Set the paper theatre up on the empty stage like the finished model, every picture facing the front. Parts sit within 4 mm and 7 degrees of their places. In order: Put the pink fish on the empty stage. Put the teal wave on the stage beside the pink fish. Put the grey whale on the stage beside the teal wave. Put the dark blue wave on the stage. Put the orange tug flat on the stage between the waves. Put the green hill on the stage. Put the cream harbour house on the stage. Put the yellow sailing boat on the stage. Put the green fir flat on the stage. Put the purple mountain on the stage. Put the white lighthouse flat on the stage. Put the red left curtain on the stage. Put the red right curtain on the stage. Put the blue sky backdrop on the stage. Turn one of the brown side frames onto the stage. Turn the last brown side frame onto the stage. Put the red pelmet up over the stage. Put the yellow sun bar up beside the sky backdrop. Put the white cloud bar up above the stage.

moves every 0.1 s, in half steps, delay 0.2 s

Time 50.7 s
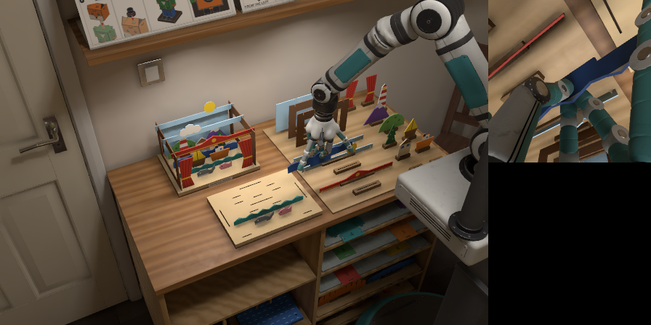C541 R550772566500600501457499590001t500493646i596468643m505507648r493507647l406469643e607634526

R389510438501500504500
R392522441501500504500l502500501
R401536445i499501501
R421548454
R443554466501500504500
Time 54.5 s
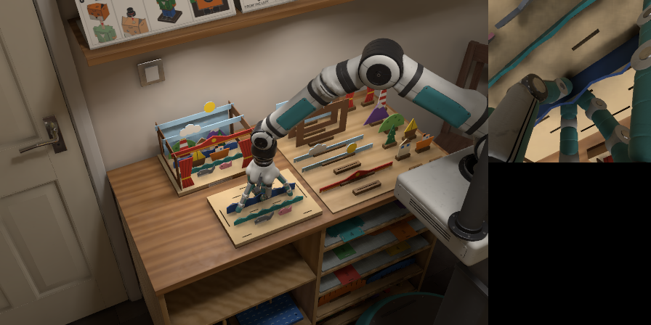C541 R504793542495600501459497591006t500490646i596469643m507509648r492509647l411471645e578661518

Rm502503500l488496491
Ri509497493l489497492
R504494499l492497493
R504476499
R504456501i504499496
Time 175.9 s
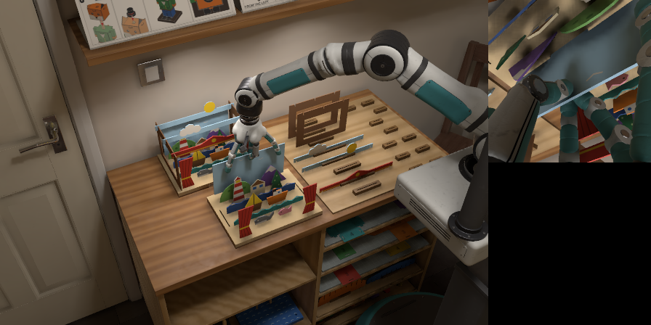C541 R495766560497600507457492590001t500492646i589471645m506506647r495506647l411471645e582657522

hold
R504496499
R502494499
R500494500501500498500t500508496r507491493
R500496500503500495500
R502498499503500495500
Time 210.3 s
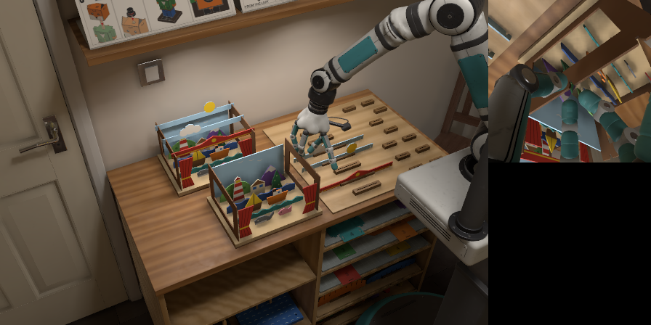C541 R540755554481598494409480464019t500483646i612463629m510515646r490515647l390464632e616625518

R579514523498558492500
R570536520497558490500l497499497
R559550517495558491500
R554556516497558490500
R552558515497558490500
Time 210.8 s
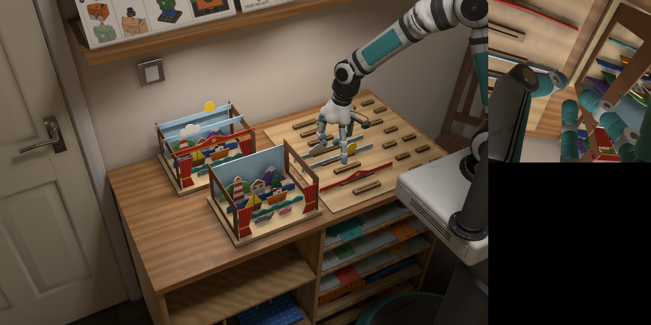C541 R560754560486599499402486515019t500483646i613463629m510515646r490515647l389464631e626621516

R550560515498560492500
R552564515498560492500
R554568514496558493500
R554568514496554493500
R551566513498546492500
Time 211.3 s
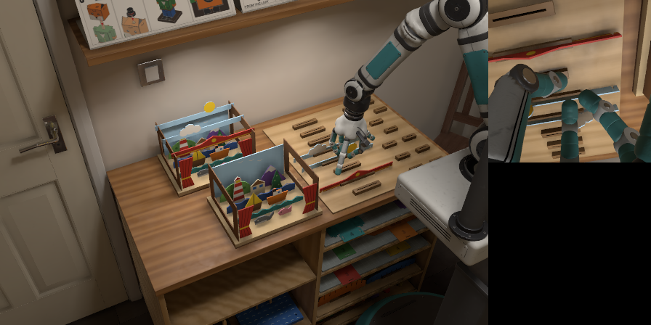C541 R574771565494600501426495567019t500483646i613463629m510515646r490515647l389464631e621625524

R541556511498534494500
R529540506499520498500
R518522503502508499500
R508508500502502499500
hold
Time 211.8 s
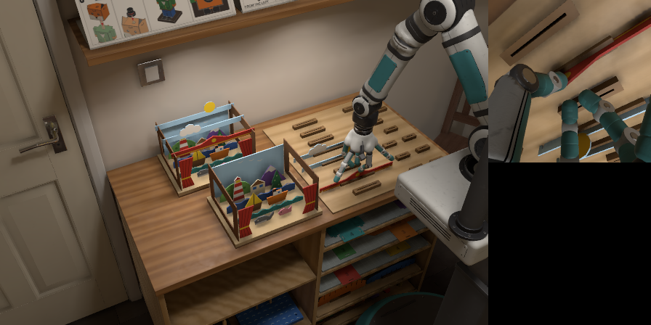C541 R586788568500600500456500590019t500483646i613463629m510515646r490515647l389464631e616633536

hold
R502500499l499500498
R500510500t500503500m498497500r502497500
R500522500t500504500m497496500r503496500
R502522499r503496500l497499497
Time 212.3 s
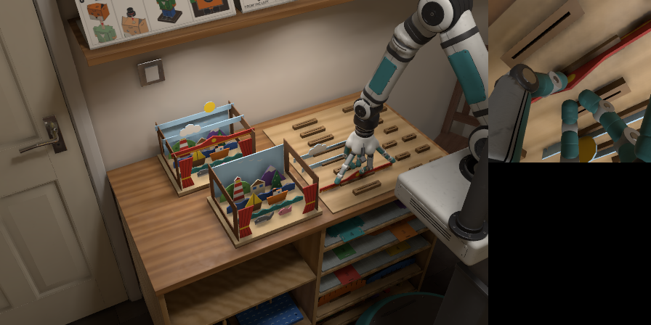C541 R587790569500600500456500590019t500483646i613463629m510515646r490515647l389464631e615634537

R502516499t500504501m497496500r503495500
R502508499t500504501m497496500r503495500
R502502499t500504500m497496500r503495500
Rt500506500m497495500r505495501
Rt500506499m495494501r505494501
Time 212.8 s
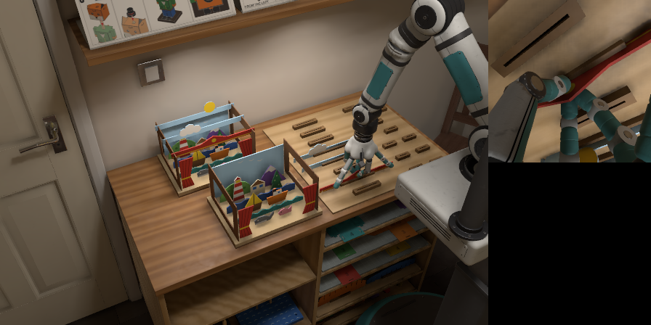C541 R587795569500600500456500590007t500489647i613463629m507509647r493509647l390464632e613638539

Rt500501499r504496500
Rt500504496i498501502m496496495r505495494l498499498
R502492499t500508494i495502505m494493492r507492491l501500501
R502480499t500511494i494502505m493493491r508492491l505501504
R503464497t500509495i494502505l506502505
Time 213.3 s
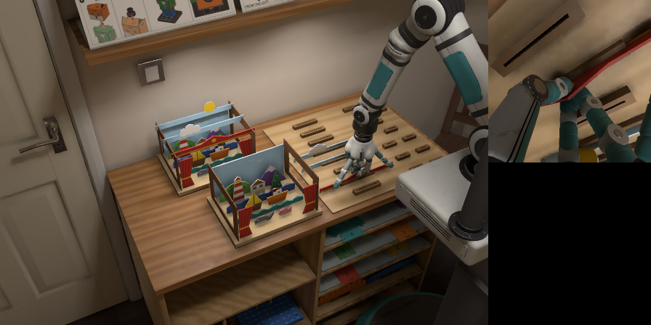C541 R587795569500600500456500590002t500491647i612464630m506506649r494506649l390464632e613638539

R501450498t500509495i494502505m492492493r508491493l507502505
R498428494i494502505r508490493l506502505
R495406489i494502504l506502504
R489390482t500508496i494502504l506502504
R481382476500500500500i494502504l504501502
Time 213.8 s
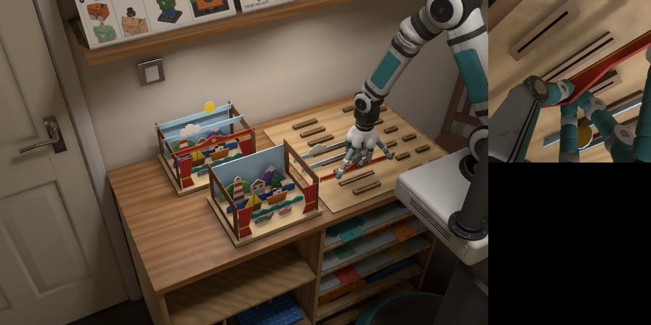C541 R586780568500600500456500590001t500493646i603467637m506507647r494507648l398467639e618630532

R468382467i493502504l504501502
R454388461502500501500l503501502
R436406451m492491493l504502502
R421426441i496501502l504502502
R407448435500502500500
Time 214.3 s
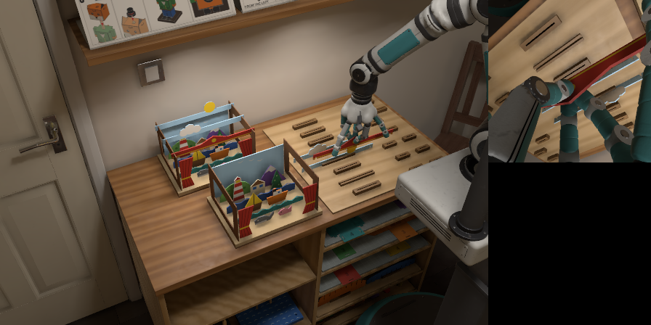C541 R576749559499600503456497590001t500493646i594469643m506507647r494507648l405469642e633618511

R400466433i497501502l503501501
R396480432501500502500
R393488430
R393494430
R394502432i501500499l501500500
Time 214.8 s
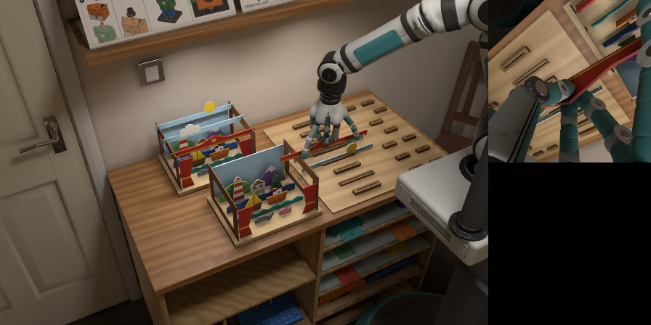C541 R549738541499600504457496590001t500493646i591470645m506507647r494507648l410471645e629618505

R396516434
R404530438
R424544451i499500500
R447554465
R472550481
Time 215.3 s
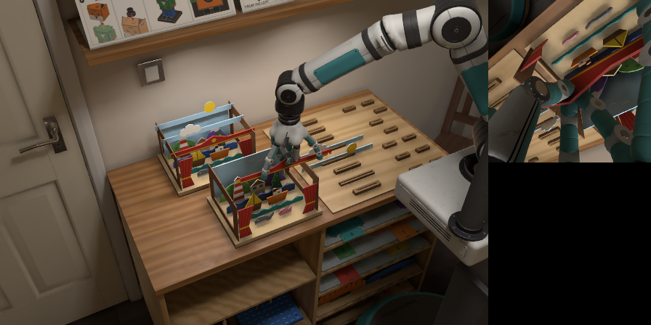C541 R521742523500600504457497590001t500493646i591470644m506507647r494507648l411471645e609626504

R492538492
R499520498
R502506499501500502500
hold
hold
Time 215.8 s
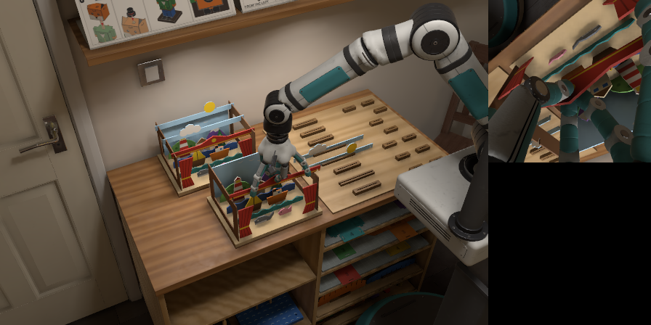C541 R514753519499600503457496590001t500493646i589471645m506507647r494507648l411471645e599633503

hold
R500496500502498493500
R499496498504498486500
R499502498506498490500
R501506498
R504508499
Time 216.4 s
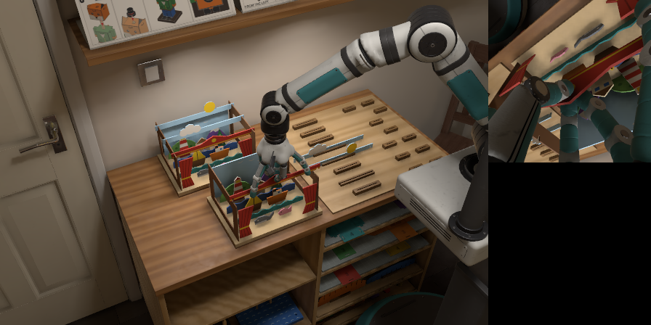C541 R514752519504600505456497590001t500493646i589471645m506507647r494507648l411471645e597634503

R504508499
R502508499
R502508499
R502508499
R504508499
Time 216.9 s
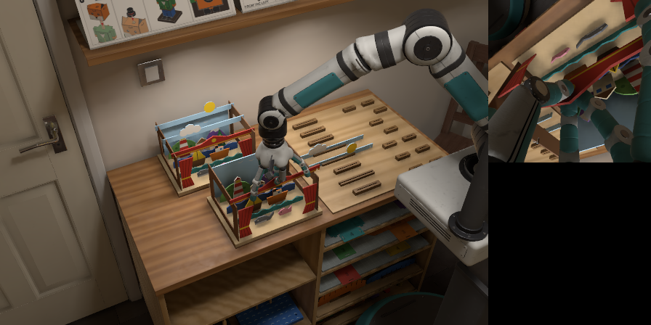C541 R514755519505600507455496589001t500493646i589471645m506507647r494507648l411471645e595636503

R504504499
R502500499
R497498497
R495498495m491491493r509491493
R495498495
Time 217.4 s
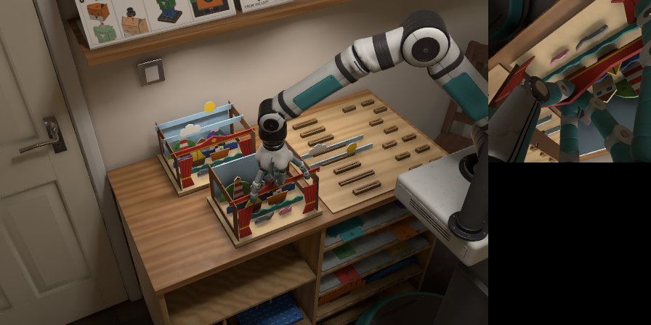C541 R514757519505600507455496589001t500493646i589471645m506507647r494507648l411471645e594636503

R497498497
hold
R504500499499500502500
R504504501497500505500
R504504501497500505500
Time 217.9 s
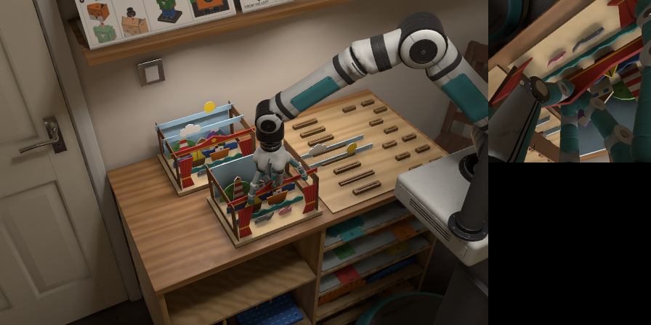C541 R512757518505600507455496589001t500493646i589471645m506507647r494507648l411471645e593637503

R504504501497500505500
R504504501497500505500
R504504499
R508502500
R511502503
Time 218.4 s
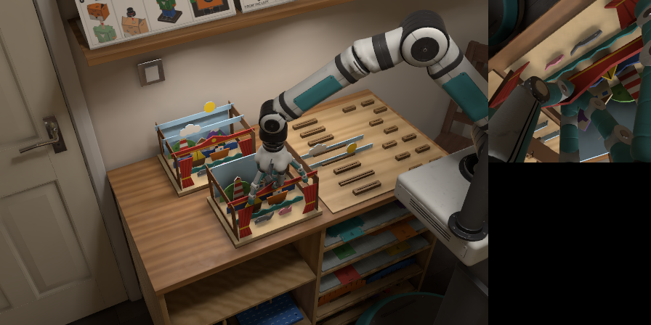C541 R513759519501600504456497590001t500493646i589471645m506507647r494507648l411471645e594636504

R512500505
R509498504
R504500501
hold
hold
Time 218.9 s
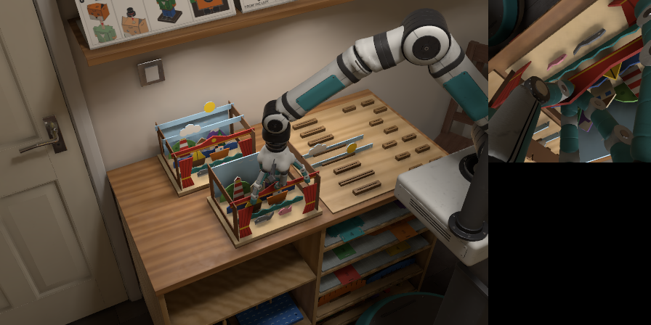C541 R514760519501600504456497590001t500493646i589471645m506507647r494507648l411471645e595636504

R504500499
hold
Rt500506497m492493494r507493495
Rt500502499m497497498r503497498
Rt500499500m501500500r500501500
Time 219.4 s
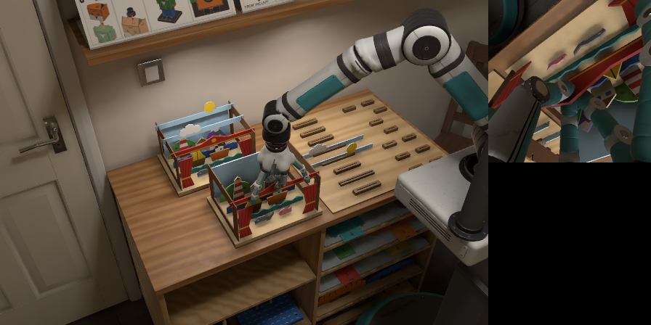C541 R514760519500600504456497590001t500493646i589471645m506507647r494507648l411471645e595636504

Rm501500500
Rt500499500m500501500r500501500
Rm500501499r499501499
Rt500497499i503499499m501502499r498502499l497499499
Rt500493500i509497495m503504499r497505499l491497496
Rt500490500i515495491m504506499r496506499l484495491
Rt500493501i514496491m503505500l485495490
Ri514496490r498503499l487496491
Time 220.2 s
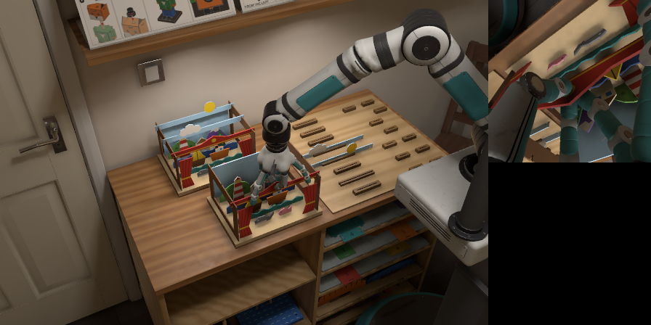C541 R514760519501600504456497590009t500489646i592470644m508510647r492510647l408470644e595636504

Ri510497492m500501500r500501500l490497492
R502496499
R502480499l497499497
R504462501i502499498l496499497
R514448513
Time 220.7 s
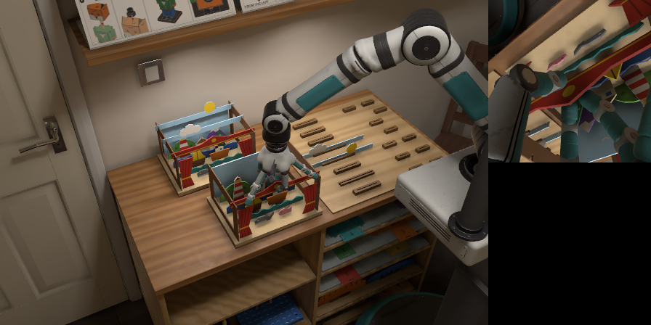C541 R514760519501600504456497590020t500481647i611464631m511514647r489515647l390464632e595636504

R528444527l497499497
R550452550498500501500
R568470572
R580492586498500501500
R585508588
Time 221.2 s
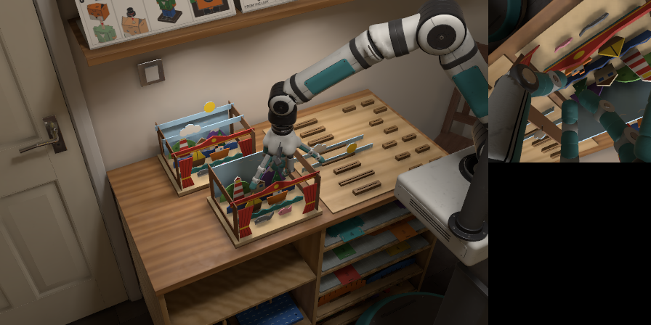C541 R520748526500600503456497590020t500481647i612463629m511514646r489515647l387463629e604629505

R586520590498502499500
R586528590
R584532591
R583534589500500500500
R581540589
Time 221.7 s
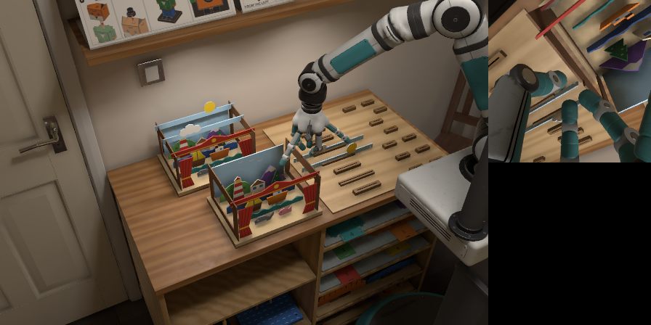C541 R543751550500600501456499590020t500481647i612463629m511514646r489515647l387463629e615625514

R579546588500500500500
R574554585
R571562584
R567564583
R564566580
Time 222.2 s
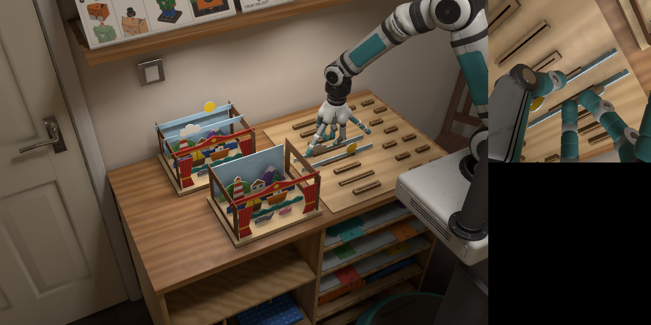C541 R565764575500600500456500590020t500481647i612463629m511514646r489515647l387463629e618628527

R559560569
R550552559
R537540542
R523528529
R512514513
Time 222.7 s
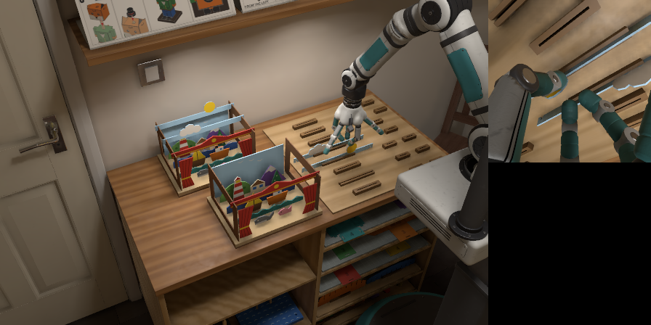C541 R581781596500600500456500590020t500481647i612463629m511514646r489515647l387463629e618638544

R505504503
R502498499
hold
R502500499t500502500m499499500r501498500
R502514499t500505500m497496500r503496500
R502528499t500505500r503496500
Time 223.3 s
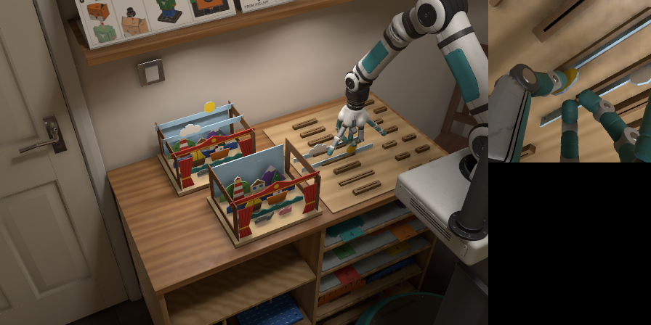C541 R584785600500600500456500590020t500481647i612463629m511514646r489515647l387463629e618641548

R504532499t500506500m497496500r503495500
R504526499t500506500m497496500r504495500
R502514499t500506500m497496500r504495500
Rt500506500m497496500r504494501
R501498498t500506500m496495501r505494501
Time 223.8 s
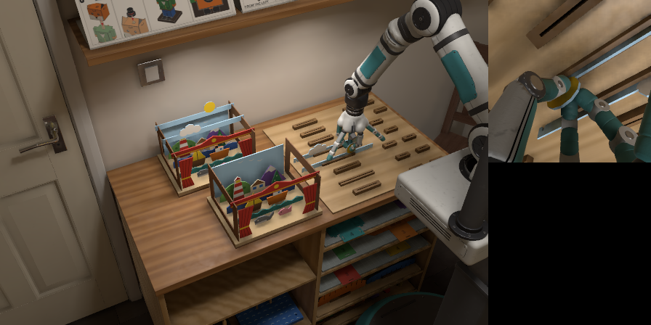C541 R584792600500600500456500590008t500489647i612463629m508510647r493510647l387463629e616645551

Rt500501499m495494502r503497499
R504500499t500505496i499500501m496496496r506493494l501500501
R504500499t500509494i495502504m494493493r508490492l505502505
R502492499t500512492i494502505m493492490r509490491l506502505
R502480499t500511493i494502505m493492492r508490492l506502505
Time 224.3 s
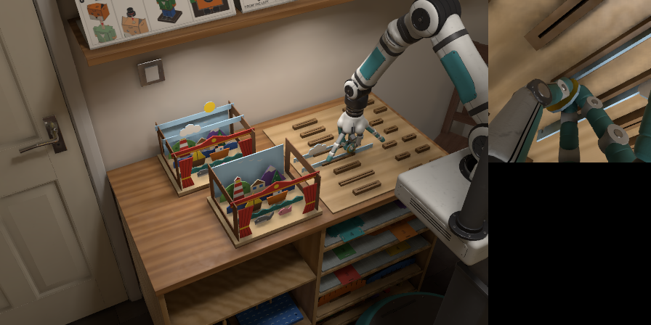C541 R584792600500600500456500590003t500491648i612463629m507508651r494507651l387463629e616645551

R502466499t500510494i494502505l506502505
R498454501i494502505l506502505
R482442509i494502504l506502505
R461430517i494502504l506502504
R438424522i494502504l505501503
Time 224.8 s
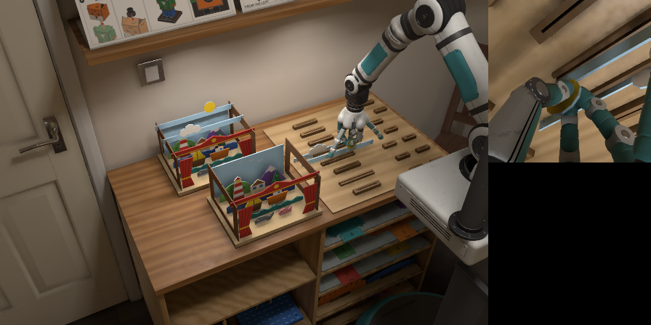C541 R584786600500600500456499590001t500493646i604466637m507508647r495507648l395466636e618642548

R421424520i493502504
R410424505i493502504l505501503
R408426484
R409428465i495502502m492492494r507489493l504502503
R413432450
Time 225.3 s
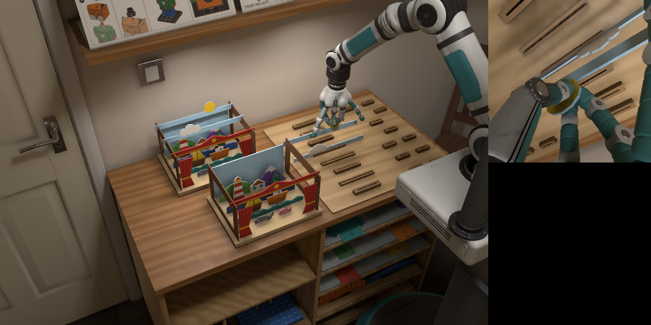C541 R565766604500600500456500590001t500493646i595469642m507508647r495507648l402468641e615638542

R417434442
R418436438502500501500i499500501l499500499
R419438433503502503500
R420442429503502503500
R419452427503500503500t500509495l501500500
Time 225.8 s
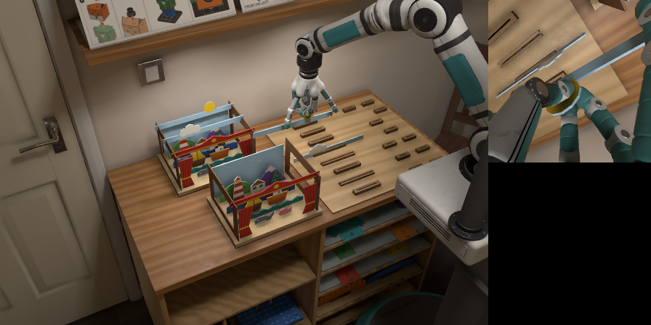C541 R540748591500600501456499590001t500493646i590471645m507508647r494507649l406470644e609635532

R416466424l503501501
R417492426
R422516430l504501502
R443538445
R465552464
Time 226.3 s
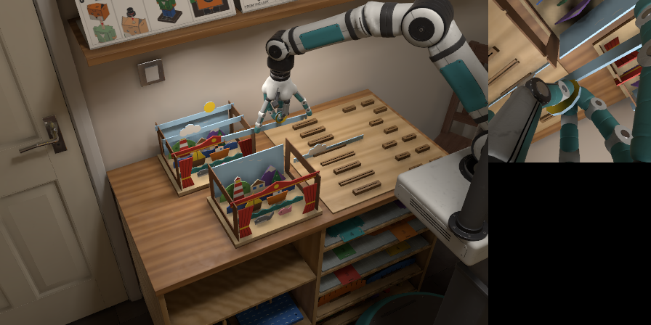C541 R516737571499600504457496590001t500493646i589471645m507508647r494507649l408470644e601637523

R485548483
R496536495
R503520497
hold
hold
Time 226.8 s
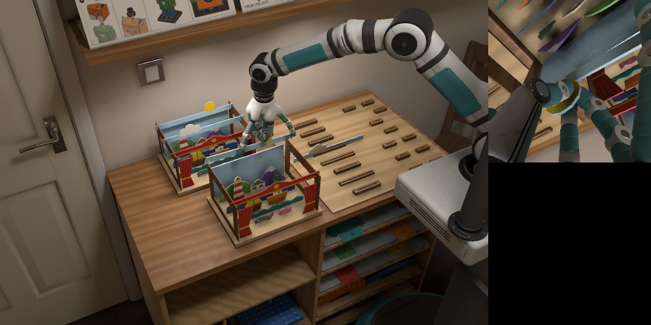C541 R507750562499600503457496590001t500493646i589471645m507508647r494507649l410471645e592644522

hold
hold
R500494500506498492500
R497490497513494486500
R497496497509496489500
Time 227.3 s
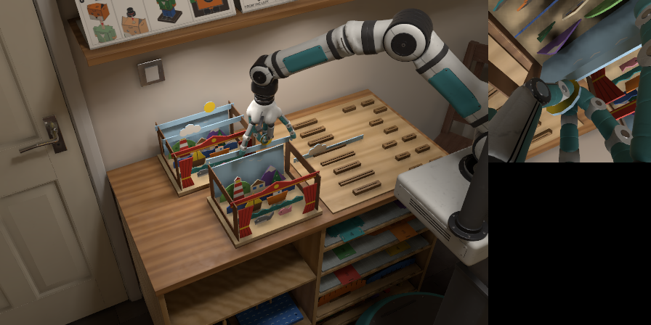C541 R507750562499600504457496590001t500493646i589471645m507508647r494507649l410471645e592644522

R501502498
R504508501
R504508499
R504510499
R504508499
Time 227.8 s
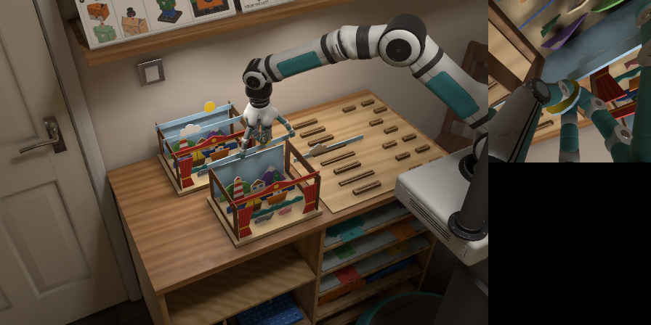C541 R506751562506599509455494589001t500493646i589471645m507508647r494507649l410471645e589647521

R502508499
R502508499
hold
hold
R506498498m492491493l501500500
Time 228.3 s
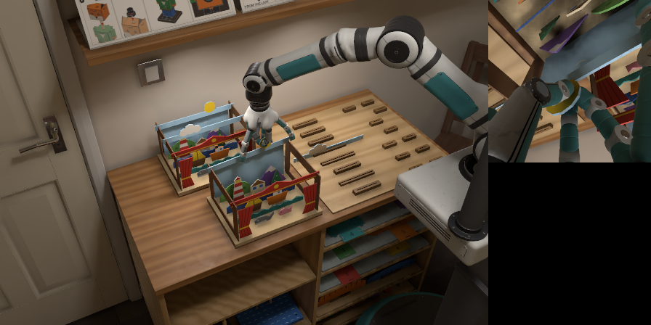C541 R506754562506599509455494589001t500493646i589471645m507508647r494507649l410471645e588648521

R506498500
hold
hold
R504500499499500502500
R506506500499500504500
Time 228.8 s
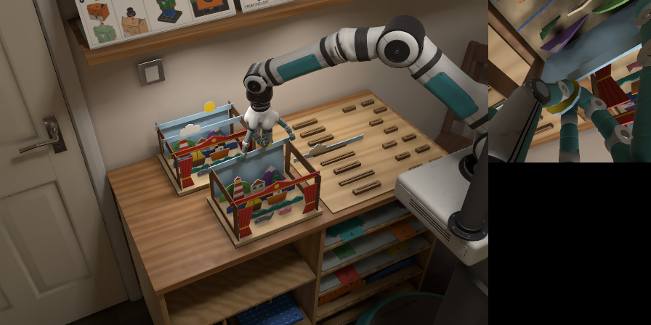C541 R506754562505599509455494589001t500493646i589471645m507508647r494507649l411471645e588648521

R506508500498500507500
R506506500498498507500
R506506500
R504506499499500502500
R501504498
